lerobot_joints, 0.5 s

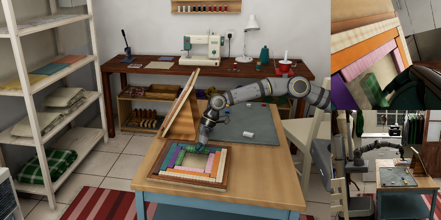R joints 6 61 30 50 -9 50 -88, 651 114 51, 40 -29 -87, 6 95 -29, 10, tips 13 23 104, 13 54 105, 6 38 53. Torso joints 467. Base. Camera 539 1178 702, 21 -89 -40, -98 -21 -3
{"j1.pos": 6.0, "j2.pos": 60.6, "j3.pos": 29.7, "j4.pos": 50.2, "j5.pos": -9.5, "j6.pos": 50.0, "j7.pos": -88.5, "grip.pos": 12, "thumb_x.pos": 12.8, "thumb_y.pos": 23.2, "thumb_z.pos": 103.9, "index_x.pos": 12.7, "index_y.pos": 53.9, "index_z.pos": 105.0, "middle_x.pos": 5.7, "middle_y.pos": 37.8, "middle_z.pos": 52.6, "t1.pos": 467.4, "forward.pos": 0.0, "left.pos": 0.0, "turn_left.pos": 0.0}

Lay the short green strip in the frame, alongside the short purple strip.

{"j1.pos": 5.8, "j2.pos": 62.8, "j3.pos": 29.7, "j4.pos": 49.2, "j5.pos": -9.5, "j6.pos": 49.3, "j7.pos": -89.4, "grip.pos": 0, "thumb_x.pos": 13.6, "thumb_y.pos": 35.5, "thumb_z.pos": 100.1, "index_x.pos": 14.6, "index_y.pos": 41.6, "index_z.pos": 101.3, "middle_x.pos": 5.6, "middle_y.pos": 37.3, "middle_z.pos": 52.9, "t1.pos": 467.4, "forward.pos": 0.0, "left.pos": 0.2, "turn_left.pos": 0.0}
